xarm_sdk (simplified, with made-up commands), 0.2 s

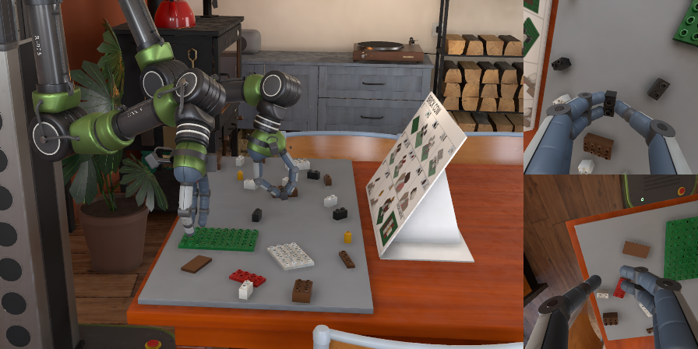R 388 -403 133, 0 0 -100, 9 100 0, 26, tips 0 -22 146, 12 21 147, -12 21 147. L 531 -53 72, 31 -5 -95, -92 -24 -29, 9, tips 0 11 144, 12 -15 146, -12 -15 146. Base. Camera 604 -1505 610, -8 94 -33, 100 8 0
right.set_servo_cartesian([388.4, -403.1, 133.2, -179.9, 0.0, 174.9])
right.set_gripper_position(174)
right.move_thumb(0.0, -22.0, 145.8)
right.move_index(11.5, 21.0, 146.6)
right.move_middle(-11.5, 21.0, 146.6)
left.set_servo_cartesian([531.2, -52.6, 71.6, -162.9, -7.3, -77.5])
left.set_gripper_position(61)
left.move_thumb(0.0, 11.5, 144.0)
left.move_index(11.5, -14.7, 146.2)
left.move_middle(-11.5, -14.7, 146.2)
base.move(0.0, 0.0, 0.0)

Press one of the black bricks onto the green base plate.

right.set_servo_cartesian([388.4, -403.1, 133.1, -179.9, 0.0, 174.9])
right.set_gripper_position(179)
right.move_thumb(0.0, -22.1, 146.3)
right.move_index(11.5, 21.3, 146.7)
right.move_middle(-11.5, 21.3, 146.7)
left.set_servo_cartesian([499.9, -112.4, 71.3, -173.1, -1.0, -47.6])
left.set_gripper_position(0)
left.move_thumb(0.0, -14.5, 129.0)
left.move_index(11.5, 9.2, 135.2)
left.move_middle(-11.5, 9.2, 135.2)
base.move(0.0, -0.1, 0.0)
